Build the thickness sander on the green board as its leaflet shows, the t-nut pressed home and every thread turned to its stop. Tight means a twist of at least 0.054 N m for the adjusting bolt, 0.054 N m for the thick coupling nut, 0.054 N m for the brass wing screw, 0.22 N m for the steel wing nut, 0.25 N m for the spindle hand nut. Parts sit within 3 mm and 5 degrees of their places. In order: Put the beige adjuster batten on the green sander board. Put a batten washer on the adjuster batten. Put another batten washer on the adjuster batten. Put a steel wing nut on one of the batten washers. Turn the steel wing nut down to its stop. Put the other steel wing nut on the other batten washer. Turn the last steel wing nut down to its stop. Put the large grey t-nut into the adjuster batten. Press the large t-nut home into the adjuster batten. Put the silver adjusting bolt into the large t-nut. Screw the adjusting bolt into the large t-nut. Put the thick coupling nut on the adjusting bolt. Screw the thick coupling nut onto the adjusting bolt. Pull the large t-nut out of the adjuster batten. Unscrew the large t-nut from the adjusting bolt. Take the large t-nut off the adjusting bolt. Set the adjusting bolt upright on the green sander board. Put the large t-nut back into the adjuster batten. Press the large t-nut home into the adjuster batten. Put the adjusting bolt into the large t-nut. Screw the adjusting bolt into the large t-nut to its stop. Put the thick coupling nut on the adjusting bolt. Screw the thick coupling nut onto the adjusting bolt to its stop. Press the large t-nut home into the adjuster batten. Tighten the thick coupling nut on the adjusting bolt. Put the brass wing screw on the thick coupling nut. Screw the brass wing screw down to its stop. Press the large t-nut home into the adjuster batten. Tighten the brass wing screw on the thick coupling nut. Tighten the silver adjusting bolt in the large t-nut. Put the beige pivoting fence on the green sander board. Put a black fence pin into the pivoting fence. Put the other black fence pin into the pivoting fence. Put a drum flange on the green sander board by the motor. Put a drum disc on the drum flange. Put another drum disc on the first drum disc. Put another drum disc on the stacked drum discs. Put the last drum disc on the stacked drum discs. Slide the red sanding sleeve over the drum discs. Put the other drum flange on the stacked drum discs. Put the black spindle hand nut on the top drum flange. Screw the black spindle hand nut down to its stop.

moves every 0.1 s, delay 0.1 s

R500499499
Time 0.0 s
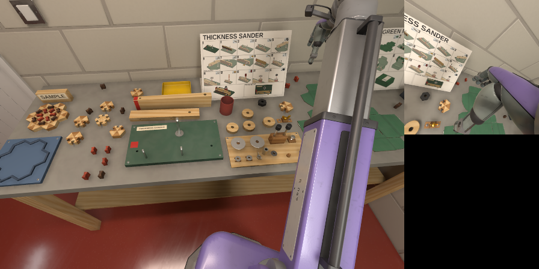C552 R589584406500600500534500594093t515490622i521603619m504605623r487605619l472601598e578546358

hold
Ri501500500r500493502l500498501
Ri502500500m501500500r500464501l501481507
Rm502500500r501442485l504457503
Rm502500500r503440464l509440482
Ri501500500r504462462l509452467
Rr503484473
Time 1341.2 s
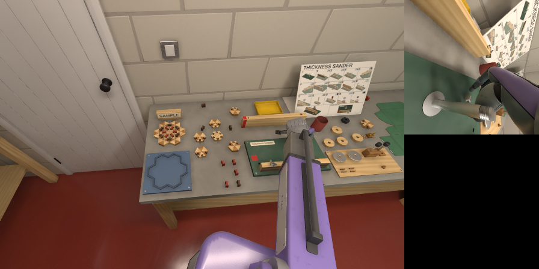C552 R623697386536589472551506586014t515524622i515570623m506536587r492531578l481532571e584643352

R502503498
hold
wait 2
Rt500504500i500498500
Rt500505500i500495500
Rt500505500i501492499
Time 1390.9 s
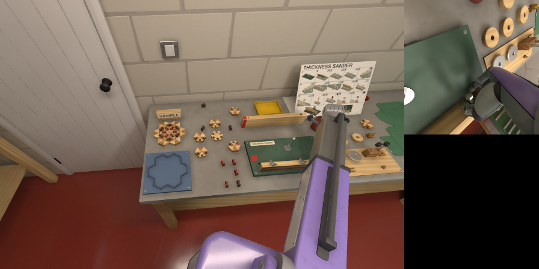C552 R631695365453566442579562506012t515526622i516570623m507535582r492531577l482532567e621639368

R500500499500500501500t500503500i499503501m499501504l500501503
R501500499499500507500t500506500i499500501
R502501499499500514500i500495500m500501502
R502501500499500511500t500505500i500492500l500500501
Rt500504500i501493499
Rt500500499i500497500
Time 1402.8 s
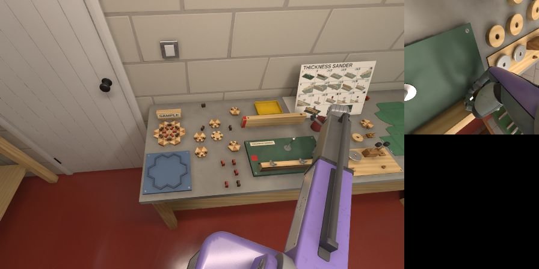C552 R631695365449563442575566505000t515534621i516561622m506535584r492531576l483531567e624640368

R492497498507500454500m500499496r500499496l501499496
R492498498509500454500m501499496r500499496l501499496
R492499498510500454500t502509497m501499496r500499496l501500496
R493500498509499455500m500499496r500499496
R493501498507498458500m500499496r500499496
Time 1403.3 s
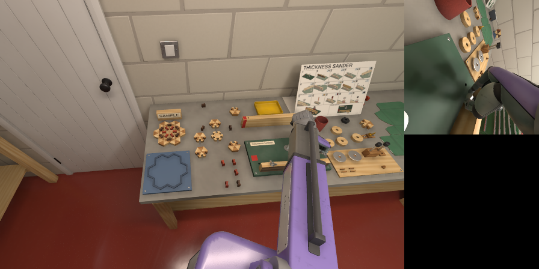C552 R630695365507587452600496508000t515535620i516562622m507533578r492529570l484530561e590645361

R495501499504498472500m500499496r500499496l500501498
hold
R499500500501500497500m500500497r500500497
hold
hold
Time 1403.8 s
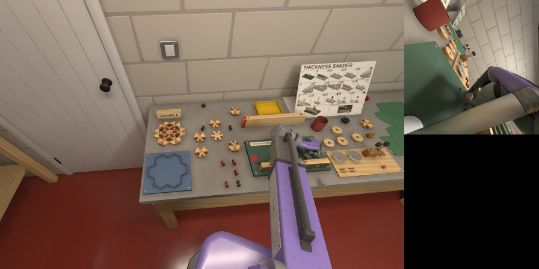C552 R629695365542580458590456508000t515535620i516563622m507532572r492528566l484531557e576658358

Rm500501498r500501497
R500499499t501504499i501494499m500500499r500500499
R500499499500500501500t501500500i500499500m500500501r500500501
R502499499498501512500t500499500i500501500r500500501
R505498500495501531500
R508498500492501546500t500499500
R509498501490500552500t500498500i500501500
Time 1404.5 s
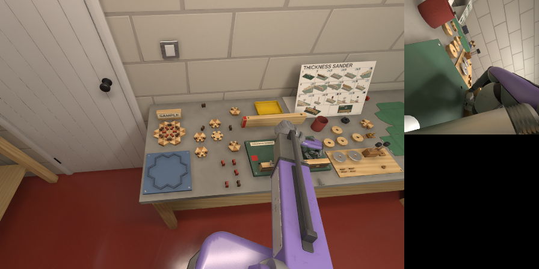C552 R630695365527585455596473507000t515534621i516565623m507532572r492528566l484531557e582652359

R509500501490500553500t500494500i500504500m500500501
R508501501492499553500t500492500i500506500m500500506r500500503l499500502
R507500501495499543500t500493501i500504500m499502511r500500505l499500509
R504499500498500523500t500496501r499502508l499500506
Ri499500500r499501504l500500505
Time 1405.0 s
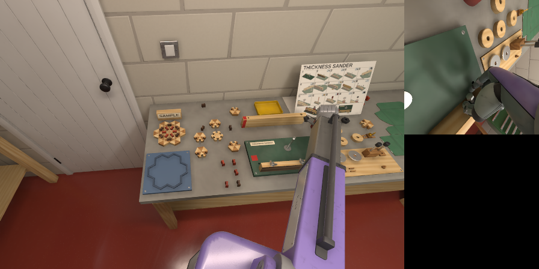C552 R630695365457570442582557507010t515526621i516570623m507532578r492528569l483531560e618639367

Rm500501503r500501503l500500502
Rm500501503r500502504l500501506
Rm500501503r500501503
Rm500501502r499501503l500501505
R501499499499500504500t500503500i500497500m500502502
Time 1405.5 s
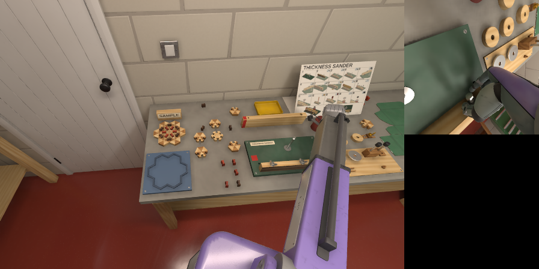C552 R631695365452566442578562506013t515525622i515570623m506535585r492531577l482531568e621639368

R502500499499500512500t500505500i500496500
R502501499499500513500i501495499l500501501
Rt500504500i501495499
R500499499500500502500t500504500
Ri500502500
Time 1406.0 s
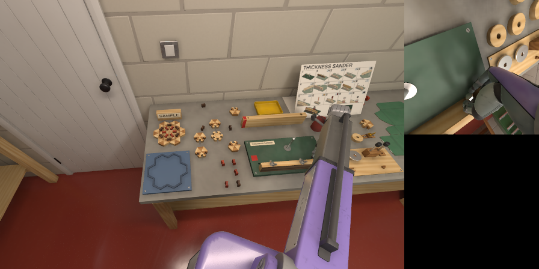C552 R631695365444559442570572505006t515529622i516564622m506537587r491531579l482532570e627640369

R499498499501500491500t500499500i499506501
R496497499502500474500t500504498i500500501m500499498r500500497l501500499
R494496499504500461500t501509497i501493499m500498496r501499496l501499496
R492496498506501456500t500500501i499500500m500499500r500500499l500500501
R493498498508501455500t500496501i499503500m500501502r500500501
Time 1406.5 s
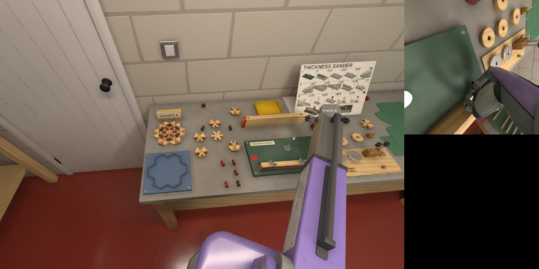C552 R630695365463574443587549506001t515534621i516564623m506536585r491531577l482532569e614639367

R493499498509500454500t500501500i500498500m500501501r500500501l500501502
R492500498509499454500t501509497i501490498m500499497r500499496l501500498
R492501498508498454500t501513495i502487497m500498496l502499496
R494501499506498464500m500498496r500499496
R496500500504498480500t501510497i502489498m500498496r500499496l502500496
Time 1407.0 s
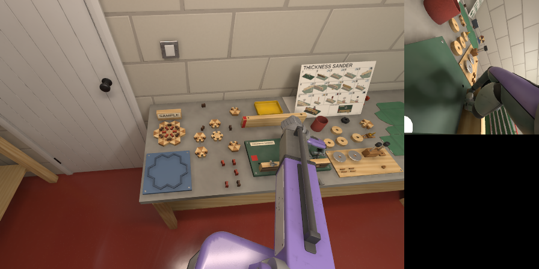C552 R630695365527585455596473507000t515535621i516563622m506535584r491531576l482532567e581652359

Rt502508498m500498496r500499496l501500496
Rm500499496r500499496l501499496
Rt503511497i502486497m501499496r500499496l501499496
Rt502509498i501490498m500499497
R500500500t500503499i500497499m500500501r500500501l500501501
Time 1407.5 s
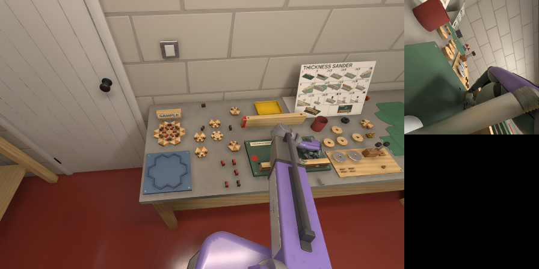C552 R629695365543580458590456507000t514535621i516563622m507533578r492529571l483530561e576657358

R501500500499500504500t500500499i500501500m499501503r500501502l500500502
R504499499496501521500t500499499l500500502
R507498500493502539500t500499500i500501500m500500501l500500502
R509498501491501550500t500498500
R509499501490500553500t500497500i500502500l500501501
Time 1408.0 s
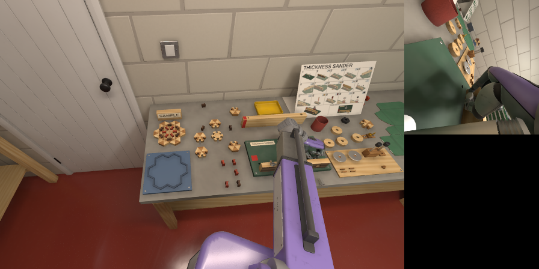C552 R630695365520586453598482508000t514534621i516565623m506533579r492530572l483530562e585649360

R508500501491499553500t501493500i500505500m500501502r500500502l500501502
R508500501493499550500t501493501i500504500m500501503r500501503l499501504
R506499500496500533500t500495501i499502500m500501503r500501503l499501504
R503499499499500515500t500498501m500501503r500501503l499501504
Rm500501503r500501503l500501504
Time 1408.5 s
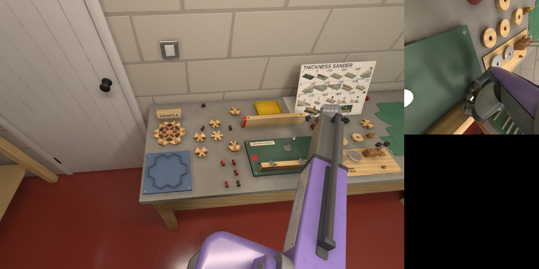C552 R631695365454568442580559506010t515526621i516569623m506534582r492530575l482532566e620639368

Rm500501503l500500504
Rm500501502
Rm500501502l500500501
R500499499500500501500t500502500i500498500m500501501
R501500499499500507500t500505500i500495500m500501501
R502500499499500513500t500505500
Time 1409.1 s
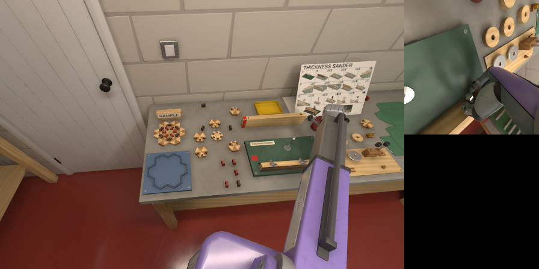C552 R631695365452566442577563506010t515527622i515568623m506536586r492532578l482532570e621639368

R502501500499501511500t500505500i501495499
Rt500502500i500499500
R500499499t501504498i501496499m500500499r500500499
R499498498500500497500t501508497i501491498m500498496r500499496l501500497
R498497498501500483500t501511496i502487497m500498496l502499496
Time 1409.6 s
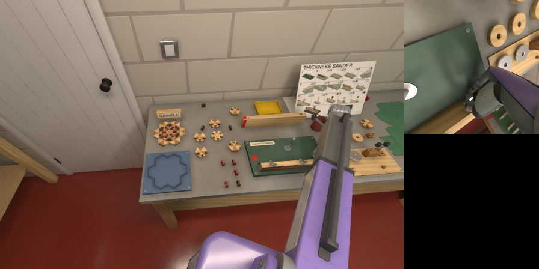C552 R631695365444559442570572505001t515533621i516563622m506536586r492532578l482532570e628640369

R495496499503500467500m500498496r500499496
R493496498505500457500m500498496r500499496l502499496
R492497498507500455500m500498496r500499496l501499496
R492498498509500454500m500499496r500499496l501499496
R492499498510499455500m500499496r500499496l501500496
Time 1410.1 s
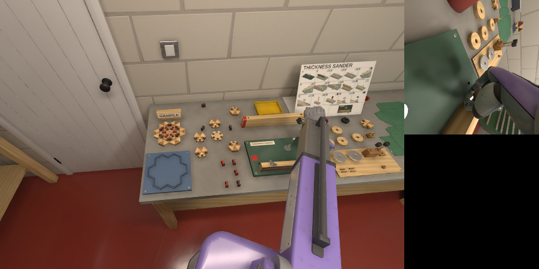C552 R630695365487584447598519507000t515535621i516562622m506533580r492530572l483530563e603640365

R492500498509499455500m500499496r500499496l501500497
R492501498507498457500t502508497m500499496r500499496l501500497
R495501499505498472500m500499496r500499496l500500498
R497500499502499488500
Rt501507498i502487497m500500497r500500497l500501499
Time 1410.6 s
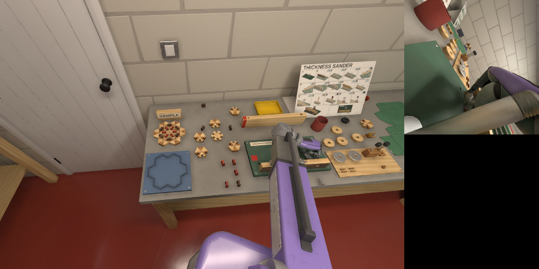C552 R629695365542580458590457508000t515535620i516562622m507532574r492528567l483530558e577657358

R500500500500500499500r500500497l500501499
Rm500501498
Rm500501498r499501498
Rt501504499i501494499m500500499r500500499
R499500499500500501500t500501500i500501500m500499501r500500501
R501499499498500512500t500499500
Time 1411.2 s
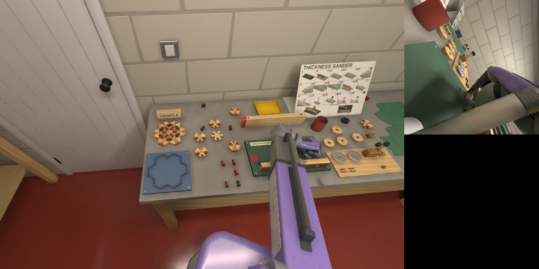C552 R629695365543580458589456507000t515534621i516562622m507532570r492529564l483531556e576658358

R505498500495501531500
R508498500492502546500t500498500i500499500
R509499501490501552500t500498500i499500500
R508499501490499553500t500495500i499504500m500500501l500500501
R508500501492499553500t500494501i499506501m500502507r500500504l500500506
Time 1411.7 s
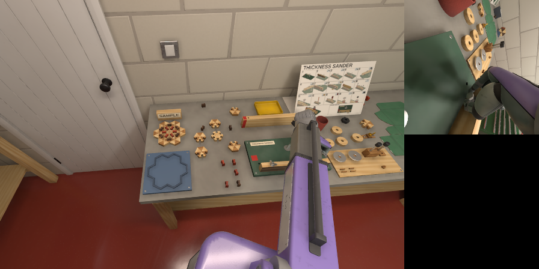C552 R630695365489584447598518507001t515532621i516565623m507531572r492528565l483531557e595643362

R507500501495499543500t500494501m500501506r499502509l500499507
R504500500498500523500t500497501i500502500m500503510l500500506
Rr499502506l500500505
Rm500502506r500501504l500502507
R500499499500500500500r500501503
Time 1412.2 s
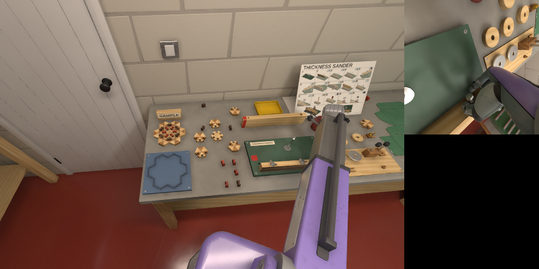C552 R631695365453566442579561506011t515526622i515569623m507534583r491530575l483531565e621639368

Rm500501503
Rl500501502
R500499499500500501500t501502500i500499500m499501502
R501500499500500508500t500505500i500496500
R502501499499500514500t500505500l500500501
R502500499499500511500t500505500i500496500
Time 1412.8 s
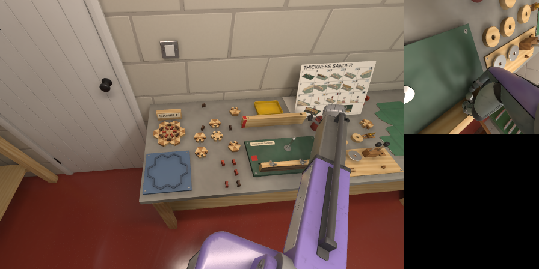C552 R631695365450564442576565506009t515528622i515568623m506536587r491532578l482532570e623639368

Rt500504500i500496499
R500499499t500502499
R500499499500501497500t501506498i501493499m501500498r500499497l501500499
R498498499501500483500t501510496i502489498m501498496r500499496l501499496
R495497499503500467500t501512496i502488497m501498496r500499496l502499496
